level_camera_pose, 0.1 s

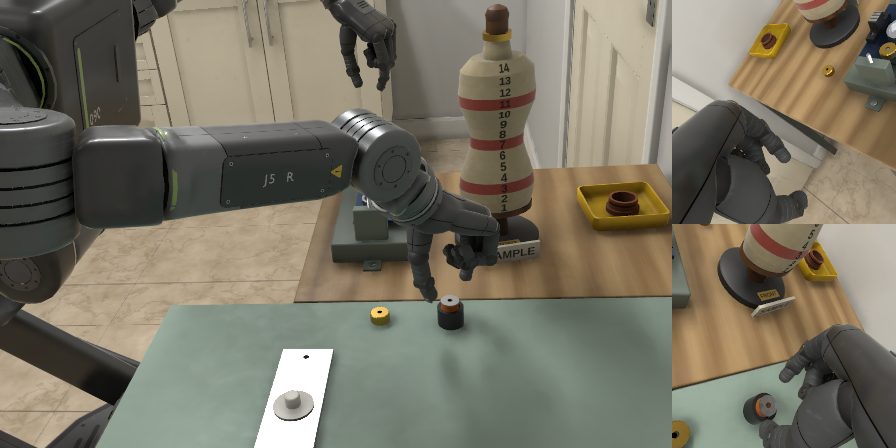R 79 460 686, 1 100 0, 80 -1 61, 25, tips 15 19 124, 15 74 126, 6 43 74, -10 40 66, -21 39 60. L 17 379 1168, 0 100 1, -80 0 60, 17, tips 15 -24 125, 15 -69 125, 6 -43 74, -10 -40 66, -21 -39 60. Base. Camera 518, -5 48 88, 99 10 0
R520615421501600500580499561025t500500500i500500500m500500500r500500500l500500500 L504595542500600501420500560017t500500500i500500500m500500500r500500500l500500500 B500500500

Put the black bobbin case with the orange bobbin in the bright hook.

R520616421500600500579500562024 L504595542500600500420500560016t501500500r500500499l500500499
